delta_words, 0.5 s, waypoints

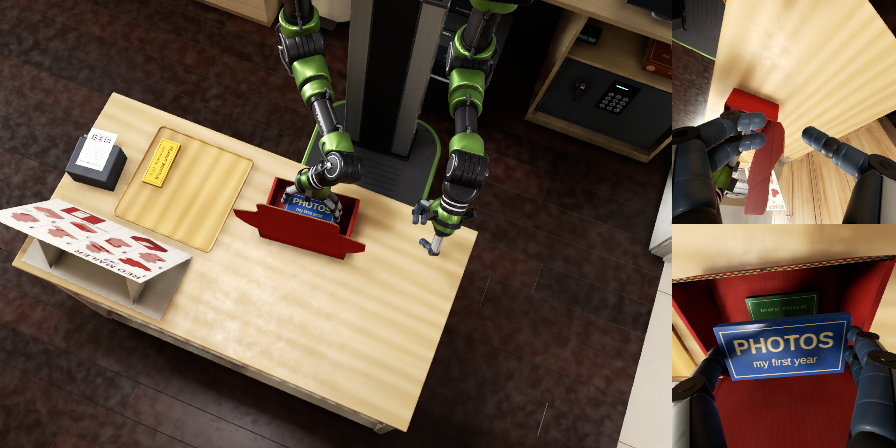R -43 1663 616, -5 98 -16, 96 1 -28, 126, tips 0 -74 144, 12 73 146, -12 73 146. L 222 1553 512, -39 92 -4, 10 0 -100, 35, tips 0 26 130, 12 -25 130, -12 -25 130. Base. Camera 2548, 1 95 32, 100 -1 0

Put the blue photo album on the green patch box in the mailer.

R left 1 down 75 near 5 tipaway 6 tipright 2 close 11t500522506i500483505m500482505 L right 0 tipaway 0 open 1t500501499i500500500m500500500 B500500500
